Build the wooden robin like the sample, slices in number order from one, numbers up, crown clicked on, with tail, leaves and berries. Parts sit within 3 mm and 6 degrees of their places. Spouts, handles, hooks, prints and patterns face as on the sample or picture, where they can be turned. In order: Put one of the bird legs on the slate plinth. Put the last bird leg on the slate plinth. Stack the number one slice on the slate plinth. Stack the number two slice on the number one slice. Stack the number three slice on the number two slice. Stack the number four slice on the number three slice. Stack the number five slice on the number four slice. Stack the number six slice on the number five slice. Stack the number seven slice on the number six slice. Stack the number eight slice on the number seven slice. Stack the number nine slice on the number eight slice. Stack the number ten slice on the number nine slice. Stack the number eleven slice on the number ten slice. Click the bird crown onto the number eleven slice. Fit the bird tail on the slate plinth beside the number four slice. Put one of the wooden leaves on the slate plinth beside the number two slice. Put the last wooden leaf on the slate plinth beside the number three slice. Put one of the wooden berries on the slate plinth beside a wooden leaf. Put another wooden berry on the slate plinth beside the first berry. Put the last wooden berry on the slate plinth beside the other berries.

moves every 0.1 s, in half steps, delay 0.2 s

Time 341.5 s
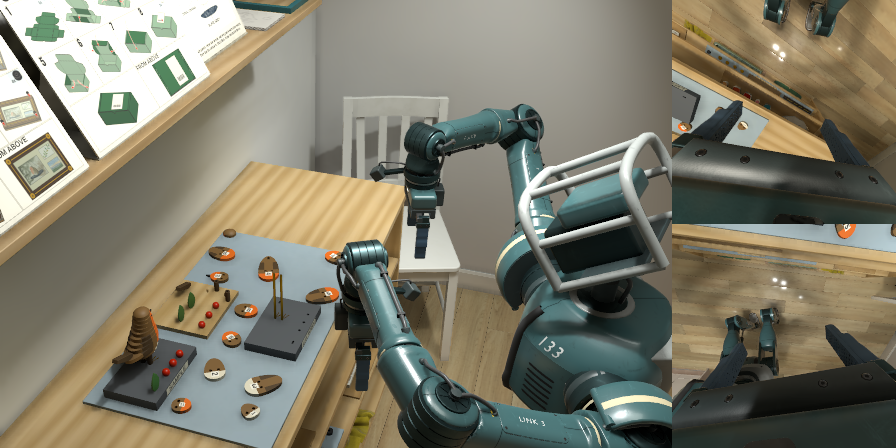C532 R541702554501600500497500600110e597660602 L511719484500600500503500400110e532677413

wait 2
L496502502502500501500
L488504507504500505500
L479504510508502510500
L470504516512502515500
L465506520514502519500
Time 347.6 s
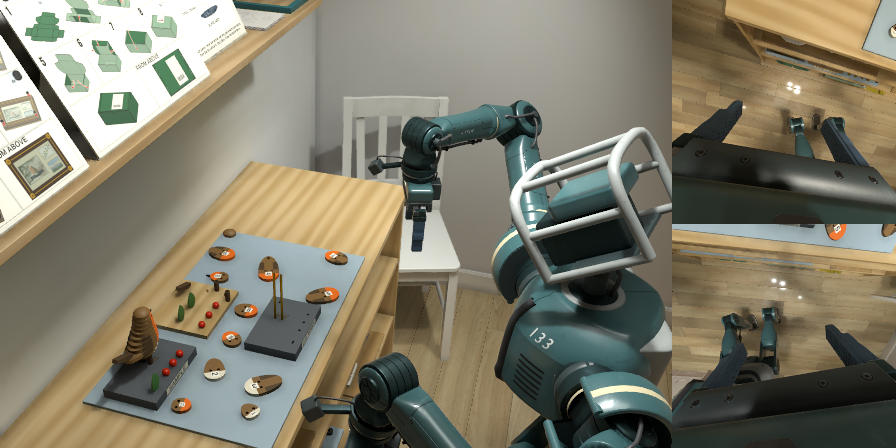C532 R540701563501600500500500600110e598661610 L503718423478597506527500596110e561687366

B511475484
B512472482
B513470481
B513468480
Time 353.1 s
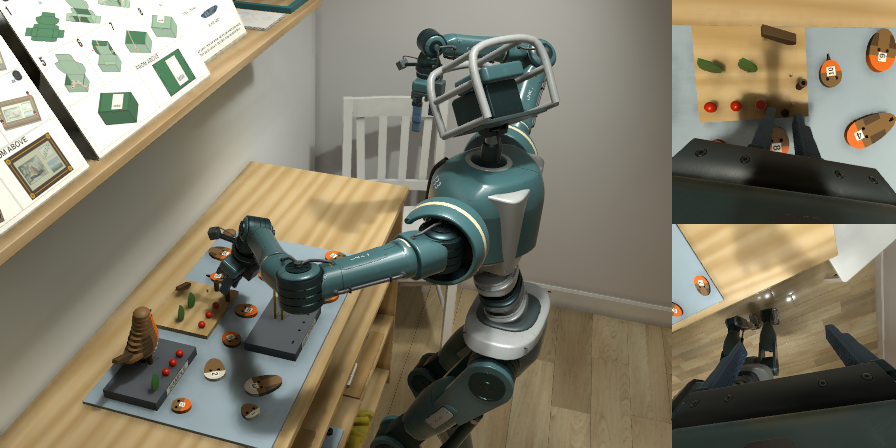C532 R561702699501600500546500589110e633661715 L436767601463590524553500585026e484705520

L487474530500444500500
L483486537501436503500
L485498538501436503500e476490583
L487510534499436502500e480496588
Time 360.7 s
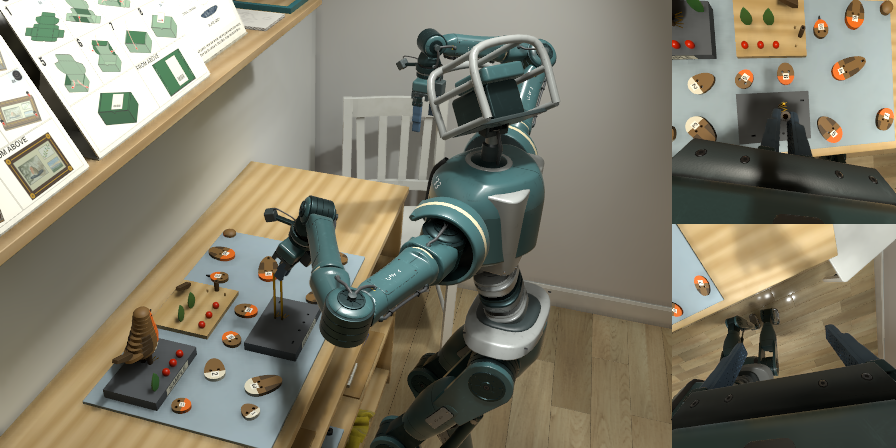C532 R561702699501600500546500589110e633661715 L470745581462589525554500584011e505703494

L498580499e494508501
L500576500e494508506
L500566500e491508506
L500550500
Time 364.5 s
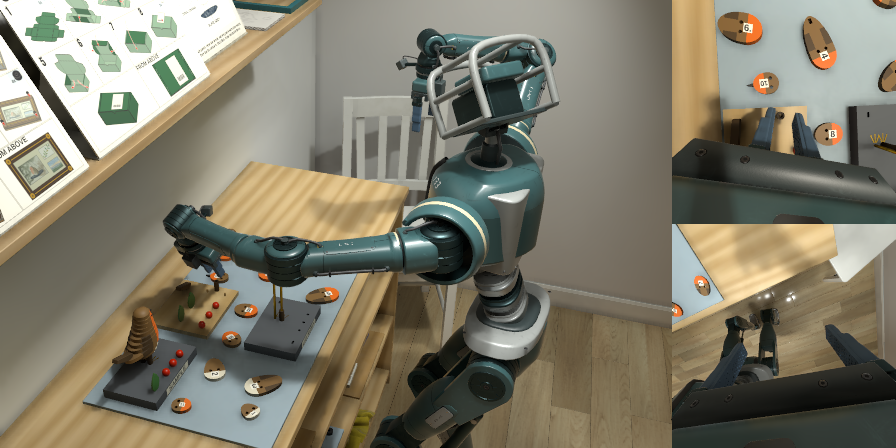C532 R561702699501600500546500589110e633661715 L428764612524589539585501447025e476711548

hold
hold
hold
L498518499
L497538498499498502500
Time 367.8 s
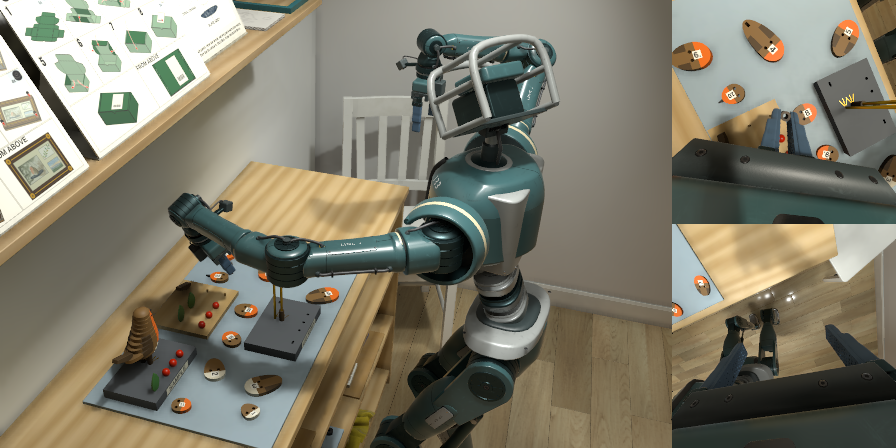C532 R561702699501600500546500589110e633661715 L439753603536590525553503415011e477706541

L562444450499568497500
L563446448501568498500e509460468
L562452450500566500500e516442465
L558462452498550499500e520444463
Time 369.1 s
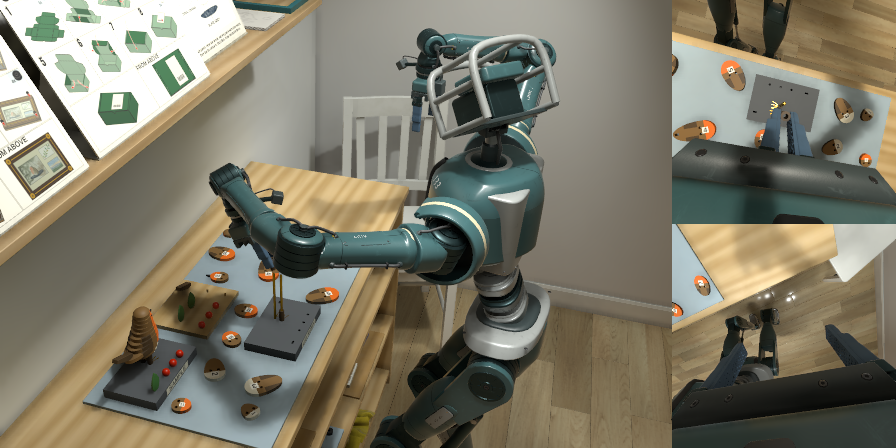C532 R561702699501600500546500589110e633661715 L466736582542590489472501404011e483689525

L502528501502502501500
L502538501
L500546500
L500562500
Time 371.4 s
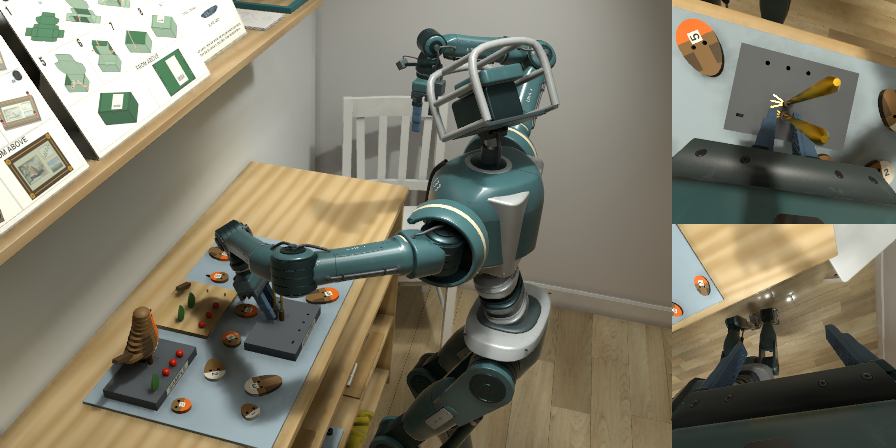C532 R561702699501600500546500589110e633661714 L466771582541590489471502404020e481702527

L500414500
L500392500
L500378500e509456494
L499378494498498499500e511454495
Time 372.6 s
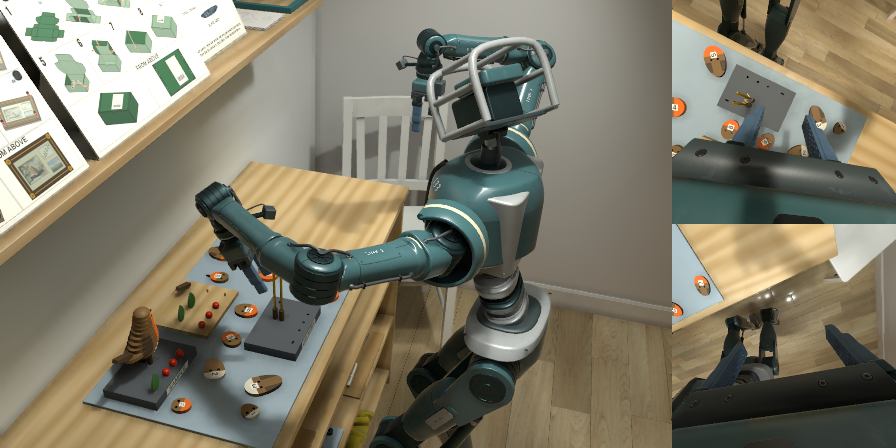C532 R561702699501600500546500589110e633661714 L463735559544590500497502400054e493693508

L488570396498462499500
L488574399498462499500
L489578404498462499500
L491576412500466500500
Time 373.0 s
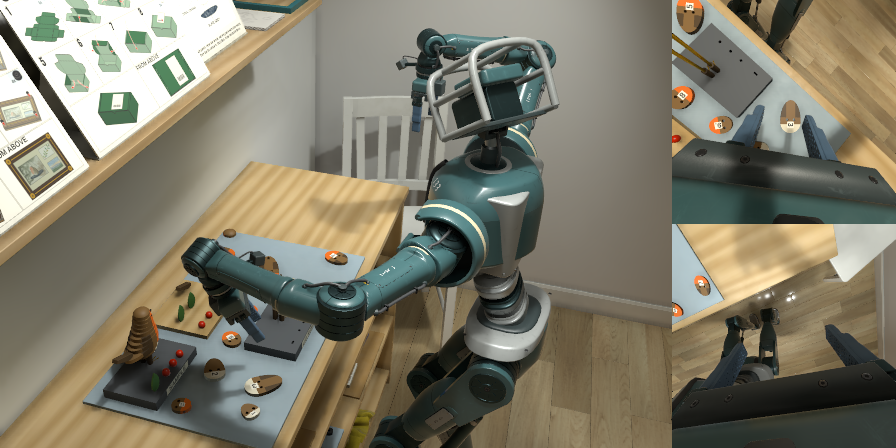C532 R561702699501600500546500589110e633661714 L461748536544589513525502403054e504701495

L493568428500476500500
L495558446500488500500
L497542469
L497528486
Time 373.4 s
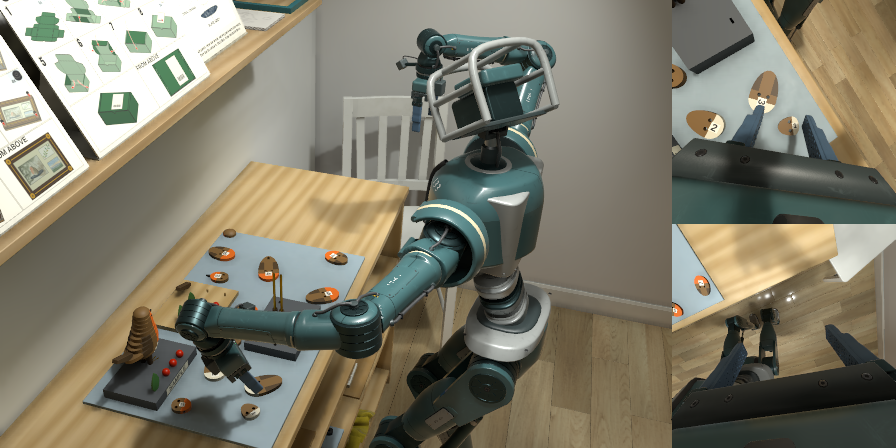C532 R561701699501600500546500589110e633661714 L459766516540588524549502413054e509706491

L498514496
hold
hold
hold
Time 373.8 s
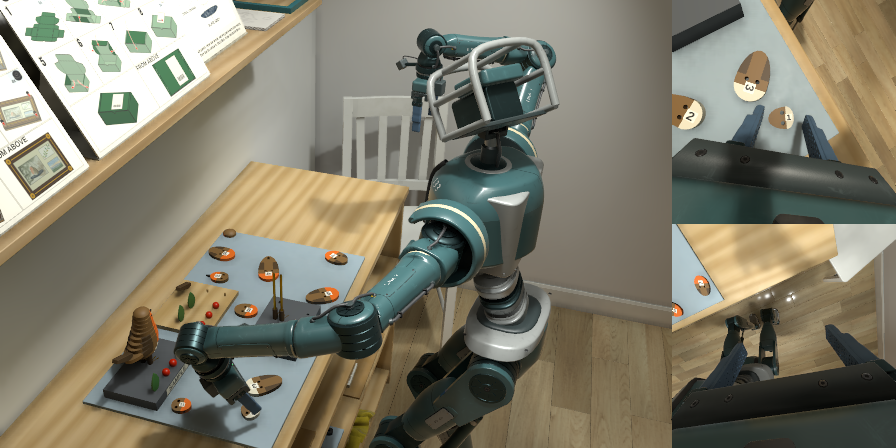C532 R561702699501600500546500589110e633661714 L458771513540589524549501413054e509706491

L499500502500498500500
hold
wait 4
L501500503
hold
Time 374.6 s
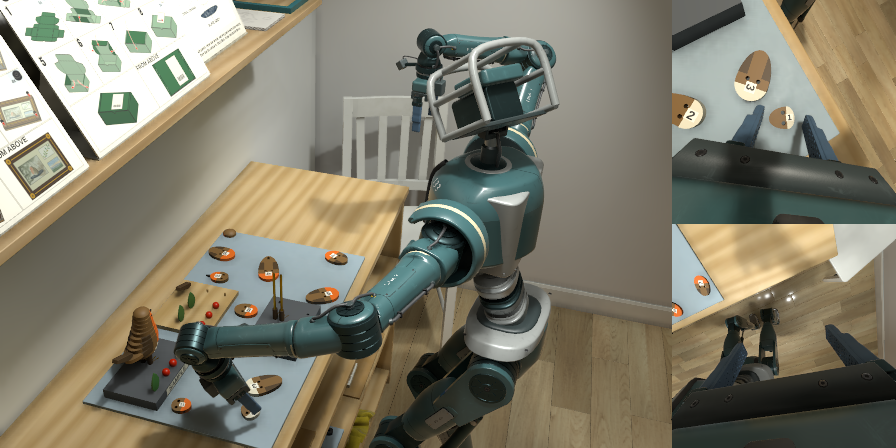C532 R561702699501600500546500589110e633661714 L458771513540589524550501413054e509706491

hold
hold
L500518500500498500500
L501536498500496500500
L501536498
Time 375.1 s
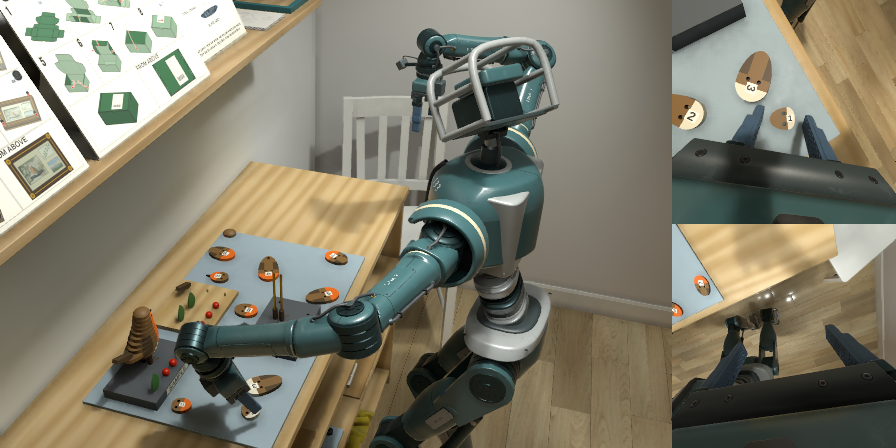C532 R561702699501600500546500589110e633661714 L458771514540589524550501413054e509706491

L500526500500498500500
L500514500
L500506500
hold
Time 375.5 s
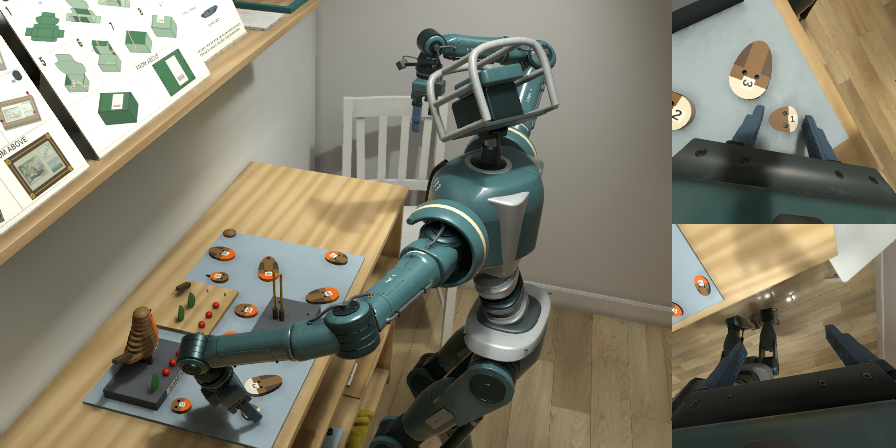C532 R561702699501600500546500589110e633661714 L458778513539589525552501414054e507707492

L500500500
hold
hold
L500500500500500500478
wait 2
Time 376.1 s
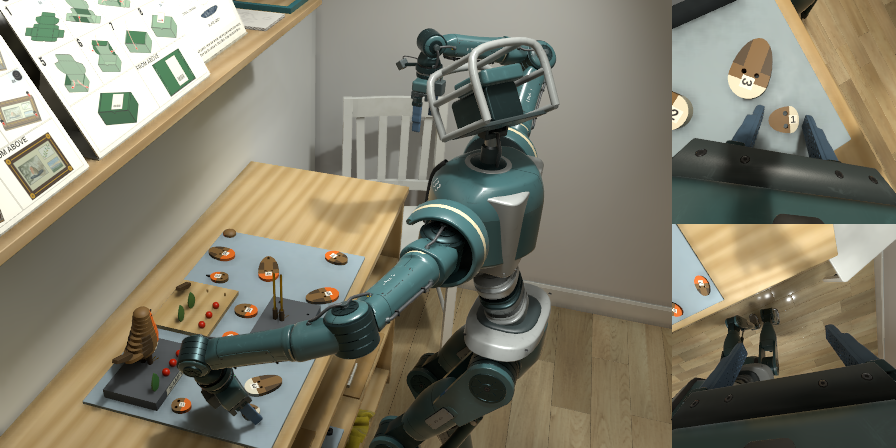C532 R561702699501600500546500589110e633661714 L458779513539589525552501414054e507707492

hold
hold
hold
hold
L500500500500500500490
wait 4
L501478503
L502456511500494500500
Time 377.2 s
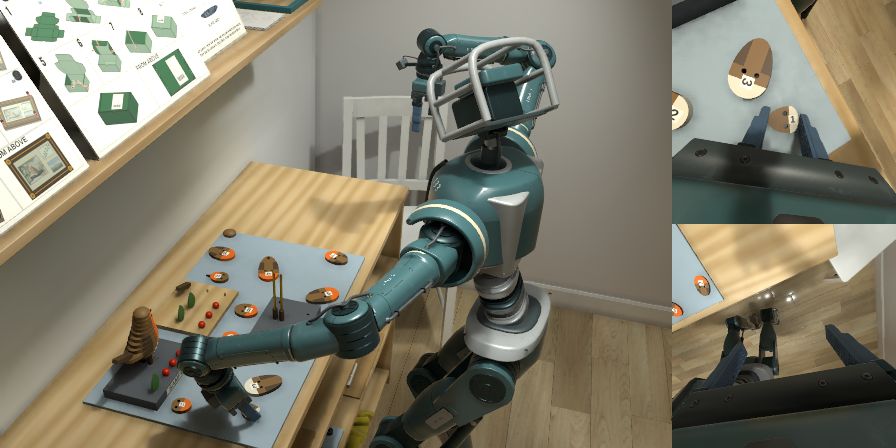C532 R561702699501600500546500589110e633661714 L458779513539589525552501414040e507707492

L504442534500478500500
L508440556500460500500
L509444569500444500500
L508450570500436500500
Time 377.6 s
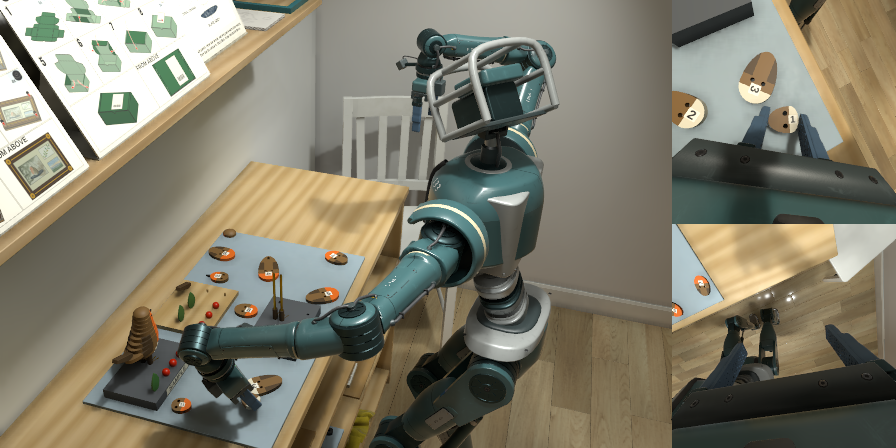C532 R561702699501600500546500589110e633661714 L459771517537589528558501418040e510706490

L507454569501432498500
Re500500500 L507456569501432498500e541518482
L506458571500432500500
L506460571502432501500
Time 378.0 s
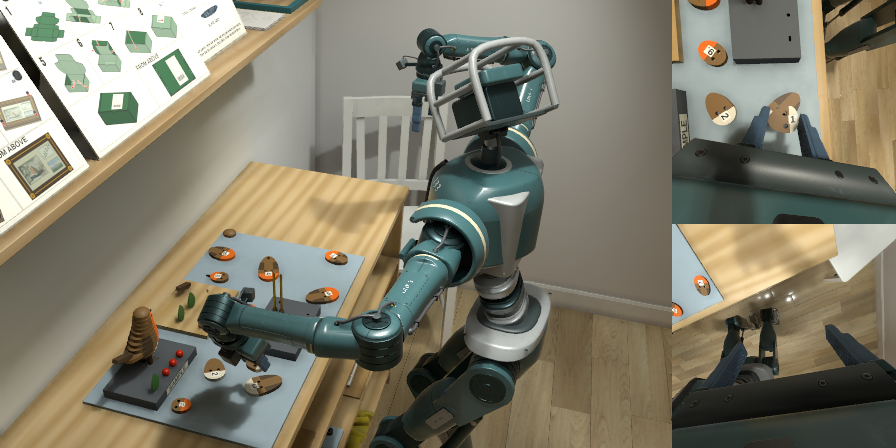C532 R561702699501600500546500589110e633661714 L460760531521589541587501451040e519707485

L508462568500432500500
L505462568501430498500
L505462568501430498500
L506464567500432500500
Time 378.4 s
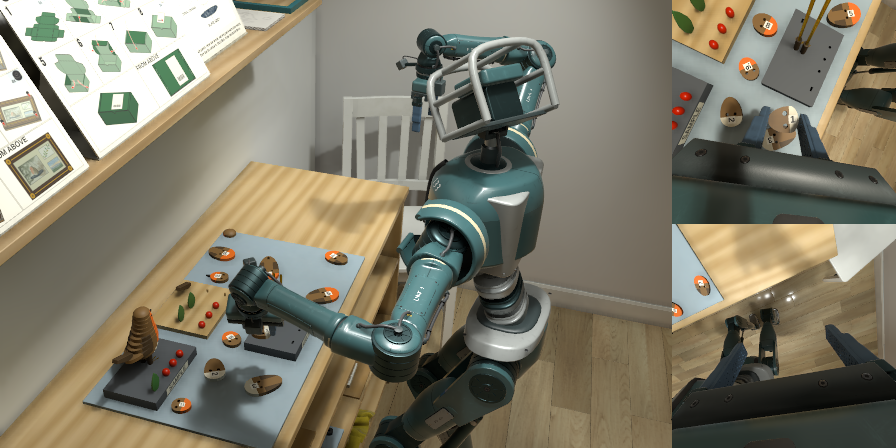C532 R561702699501600500546500589110e633661714 L462750548496588547600502505040e527710482

L508464568500432500500
L508466568502432501500
L508468568503432499500
L509470569501434498500
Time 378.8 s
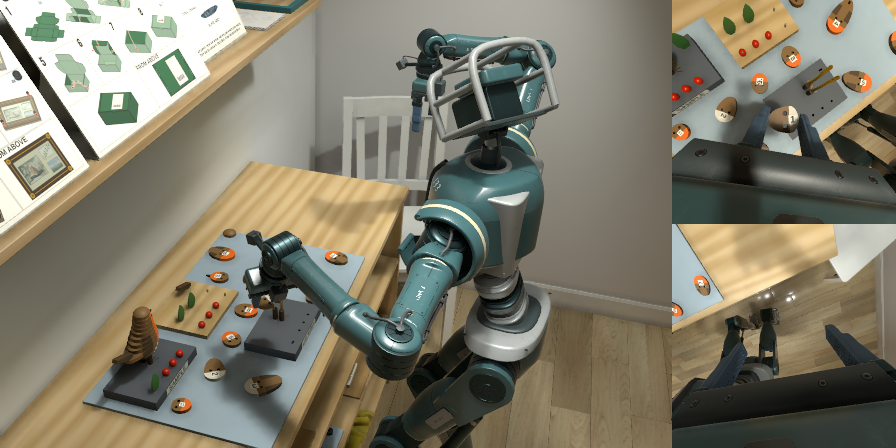C532 R561702699501600500546500589110e633661714 L463743561476588541588501548040e524709483

L511476567501450498500
L511484563500466500500e432462548
L508498542500482500500
L504510519
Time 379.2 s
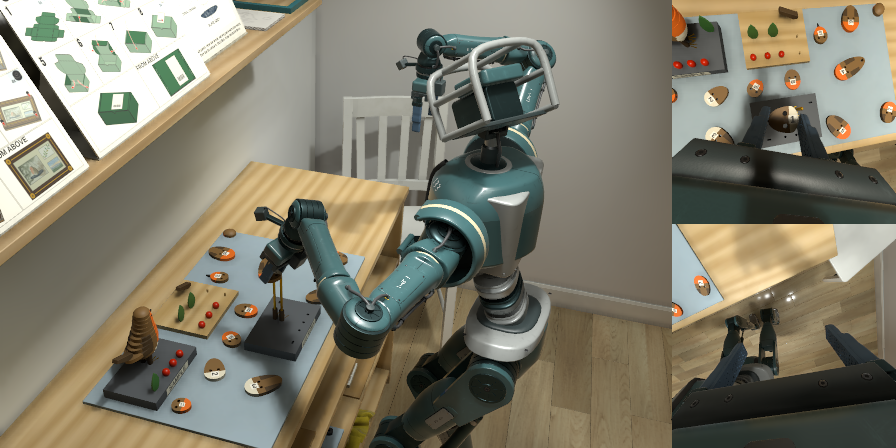C532 R561702699501600500546500589110e633661714 L466736578461588527557500582040e506700493

L503512507
hold
hold
hold
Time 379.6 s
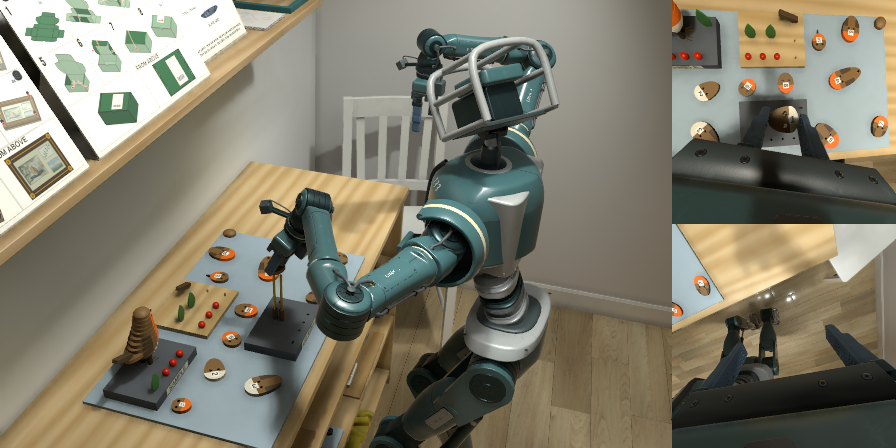C532 R561702699501600500546500589110e633661714 L467737582459588525553500585040e504699495

hold
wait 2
L498512499500498500500
L499526497502498501500
L501540498
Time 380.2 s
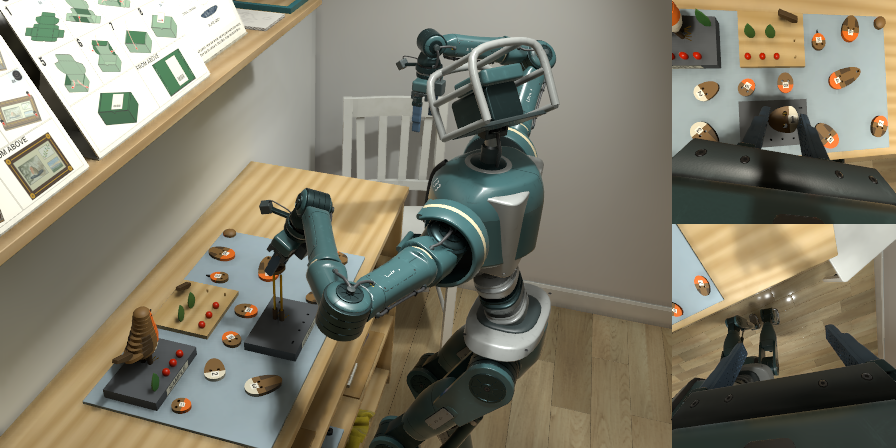C532 R561702699501600500546500589110e633661714 L467737582459588525553500585040e504699495

L501550498
L500566500
L500578500
L500578500
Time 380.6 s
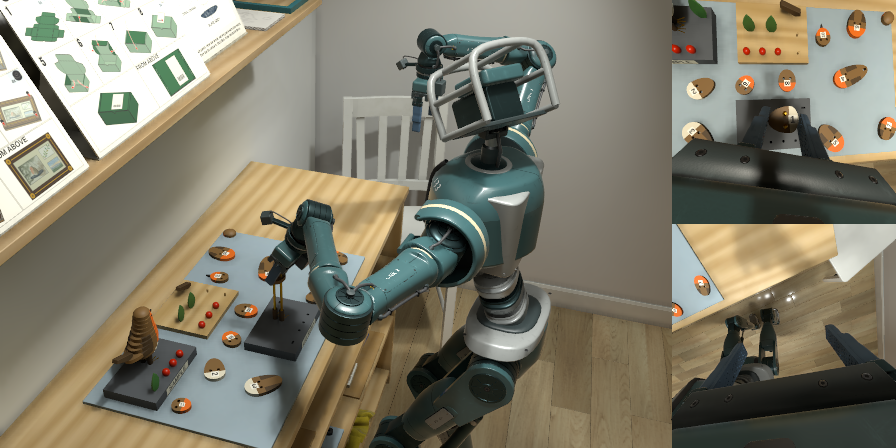C532 R561702699501600500546500589110e633661714 L467745581459587526552500585040e505701494

L500570500
L502550501
L502532501
L500516500
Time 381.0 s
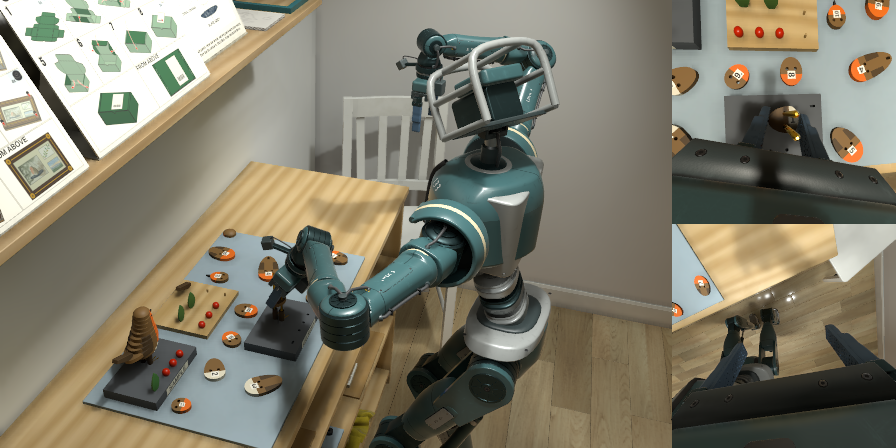C532 R561702699501600500546500589110e633661714 L467761582459587525552500585040e504704495

hold
hold
hold
hold
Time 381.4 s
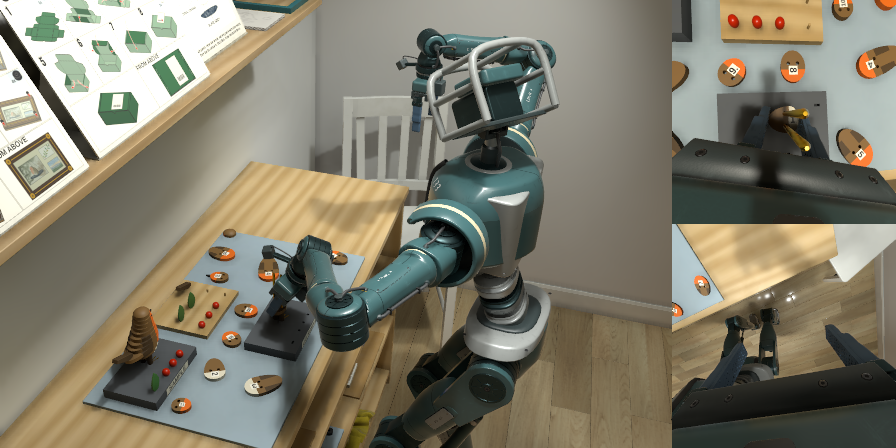C532 R561702699501600500546500589110e633661714 L467765582459587526552500585040e503705495

L500500500500500500510
L500500500500500500509
hold
hold
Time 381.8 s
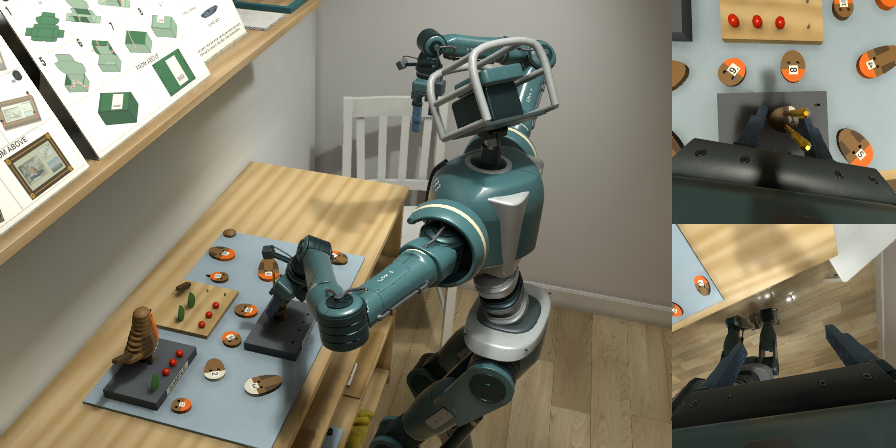C532 R561702699501600500546500589110e633661714 L467765582459587526552500585049e504705495

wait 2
L500478500500500500510
L500450500
L500418500
L500398500
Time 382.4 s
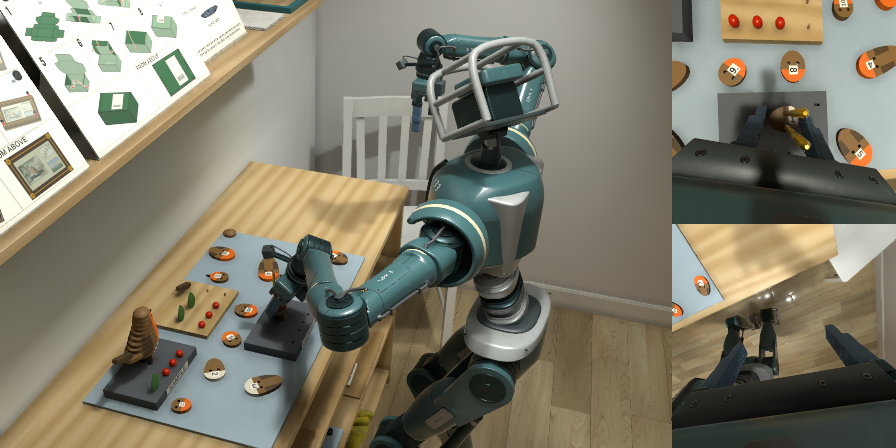C532 R561702699501600500546500589110e633661714 L467764582459587526552500585049e504705495

L497390501e501472503
L495396497498502499500
L485426483498508499500
L471462464500514500500
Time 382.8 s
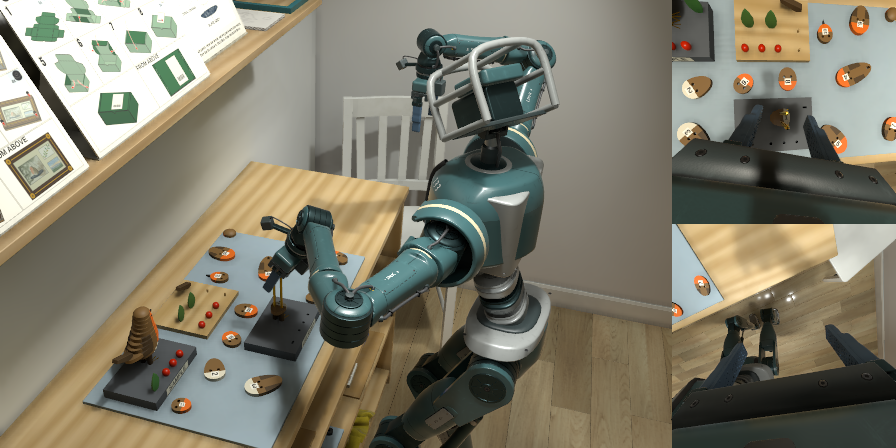C532 R561702699501600500546500589110e633661714 L467744581459587526552499585059e505701494

L452502442500526500500
L441534430501538498500
L437556422500546500500
L439568421500548500500
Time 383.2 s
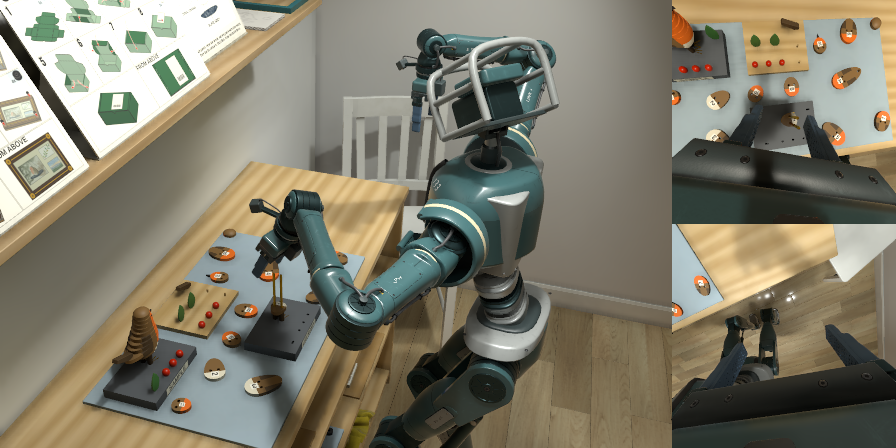C532 R561702699501600500546500589110e633661714 L459735572463588531564500577059e513704488

L442574425500550500500
L445578427499550502500
L449580432501548503500
L453580437501544503500
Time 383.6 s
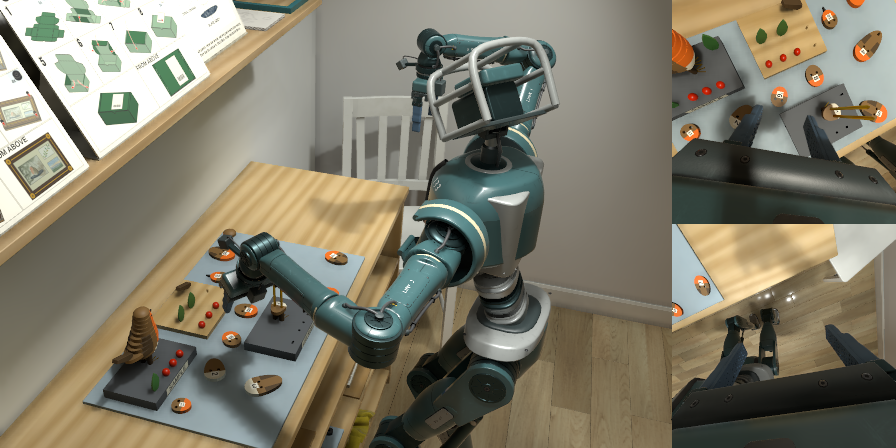C532 R561702699501600500546500589110e633661714 L446750556477588542587499550059e517706486

L461570450499532502500
L474558463499518502500
L484540480499508502500
L494526491
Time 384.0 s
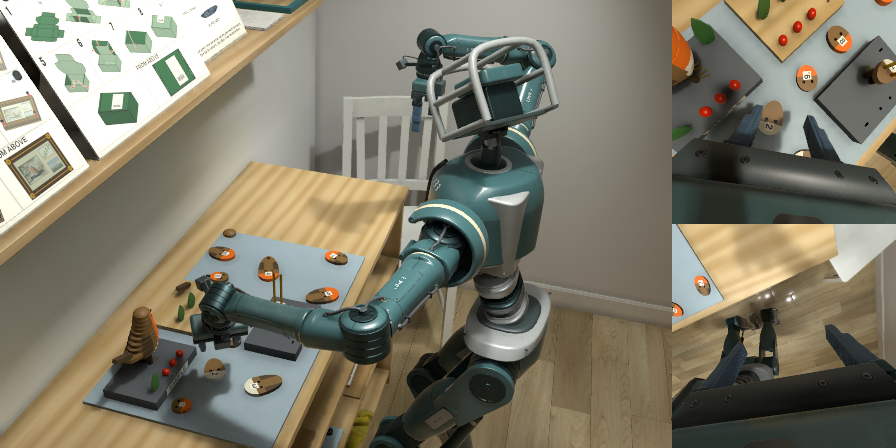C532 R561702699501600500546500589110e633661714 L438764544487588547597500526059e512706489

L498514496
hold
hold
hold
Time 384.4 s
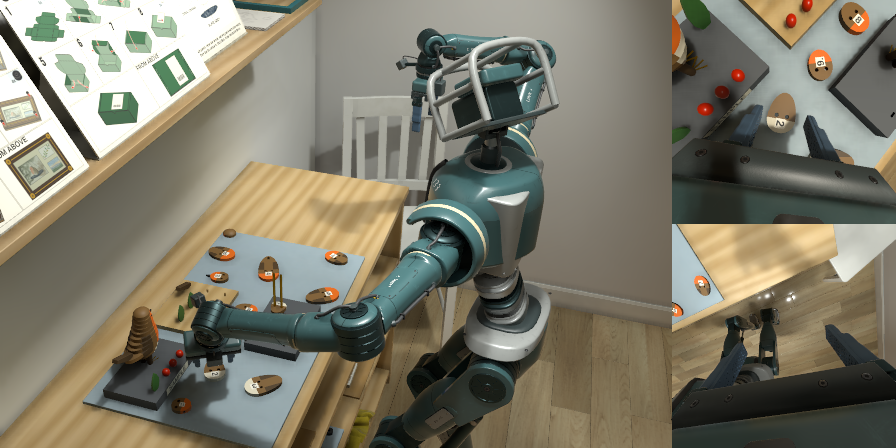C532 R561702699501600500546500589110e633661714 L435771541488588547597501523059e510706490

hold
L501518503
L501534503500502500500
L499538502
L498528499
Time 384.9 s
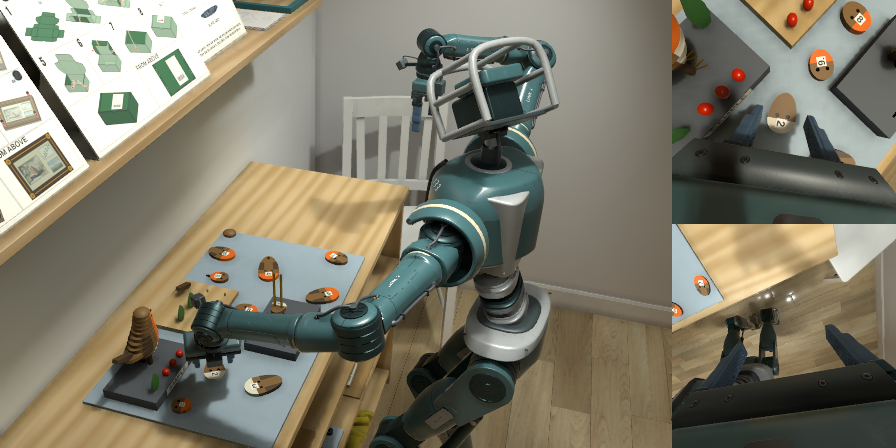C532 R561702699501600500546500589110e633661714 L435772542488588547597501523059e510706490

L500514500
hold
L500500500
hold
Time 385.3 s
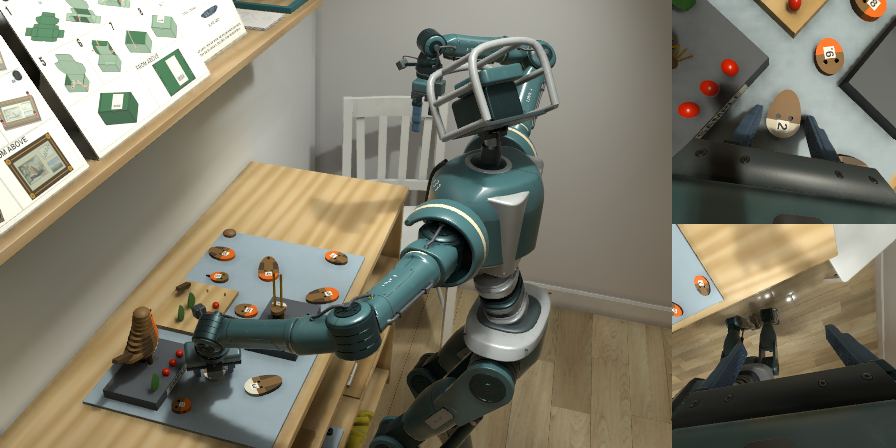C532 R561702699501600500546500589110e633661714 L435778542489588547598501522059e508707491

hold
L500500500500500500479
hold
hold
hold
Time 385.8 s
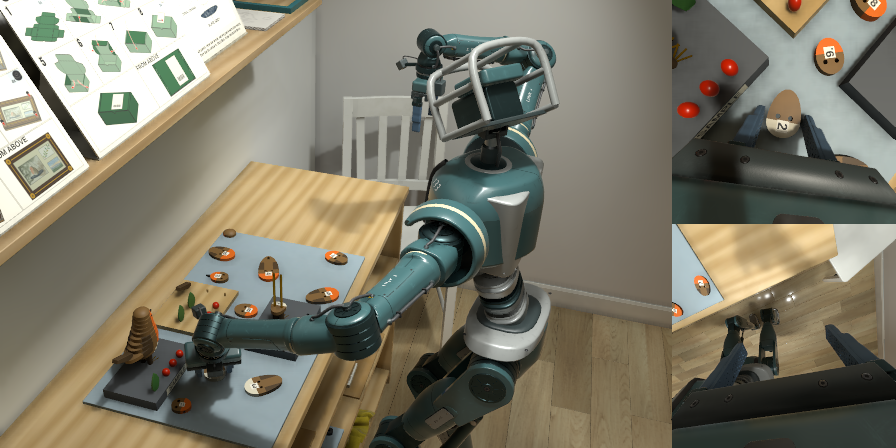C532 R561702699501600500546500589110e633661714 L435778542489588547598501522045e508707491

hold
hold
L500500500500500500490
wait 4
L502478501500498500500
L502456504500492500500
L505440511500474500500
L508436520500454500500
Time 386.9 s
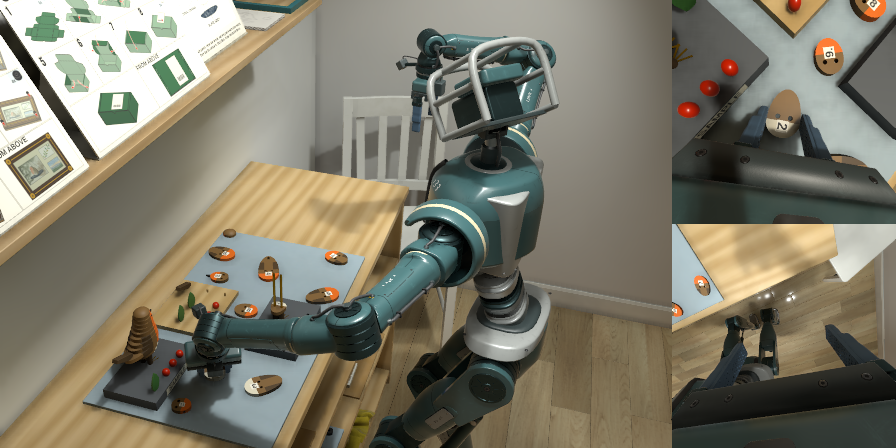C532 R561702699501600500546500589110e633661714 L435775542488588547597501523045e510707490

L512442525500442500500
L514452526500434500500
L514458526500432500500
L516460527500432500500
